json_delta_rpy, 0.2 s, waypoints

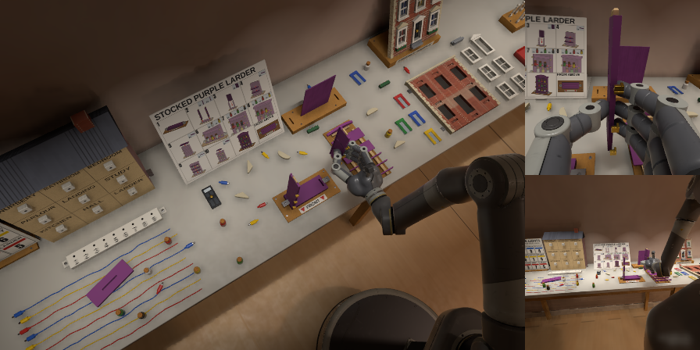R 600 -391 150, 84 -51 -18, -52 -85 0, 1, tips 0 -15 175, 30 9 177, 0 9 178, -30 10 178. Base. Camera 524 227 1300, 20 -33 -92, -84 -54 0

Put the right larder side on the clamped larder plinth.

{"arm": {"position": {"x": -2.5, "y": 53.2, "z": -14.3}, "rotation": {"roll": -0.1, "pitch": -0.2, "yaw": 0.1}, "thumb": {"thumb_x": 0.0, "thumb_y": 26.9, "thumb_z": -14.8}, "index": {"index_x": 0.0, "index_y": -12.9, "index_z": -6.1}, "middle": {"middle_x": 0.0, "middle_y": -15.4, "middle_z": -6.8}, "ring": {"ring_x": 0.0, "ring_y": -15.3, "ring_z": -6.8}}}
